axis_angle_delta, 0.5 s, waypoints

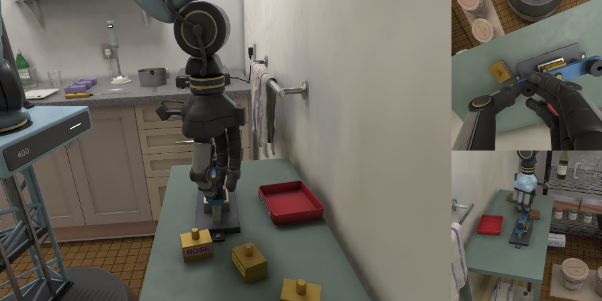R 672 -132 110, 0 0 -100, 13 99 0, 25, tips 0 -22 176, 30 9 174, 0 27 179, -30 9 174. Camera 819 -663 403, -21 90 -38, 98 20 -5

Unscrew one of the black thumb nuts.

position: 0.1 0.3 0.0; rotation: 0.00 0.00 1.00 56.8; gripper: 1.0; thumb: 0.0 1.6 -0.6; index: 0.0 0.0 0.0; middle: 0.0 -2.2 -0.7; ring: 0.0 0.0 0.0
